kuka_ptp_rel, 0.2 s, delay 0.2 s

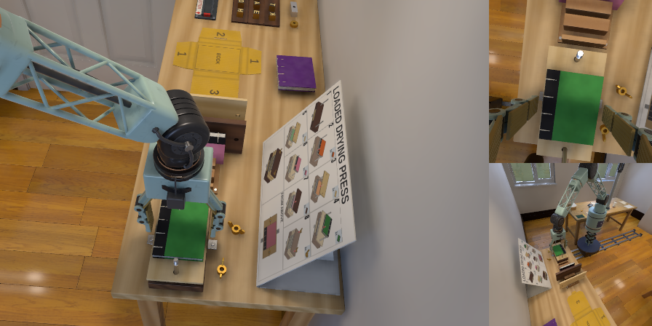R joints 64 53 81 0 46 -63, 423 -827 84, 0 0 -100, -2 -100 0, 128. Torso joints 155. Base. Camera -70 -893 995, 60 -6 -80, 3 -100 10

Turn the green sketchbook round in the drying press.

PTP_REL {A1 0.01, A2 0.06, A3 -0.09, A4 0.01, A5 0.09, A6 0.01}
GRIP(98.1)
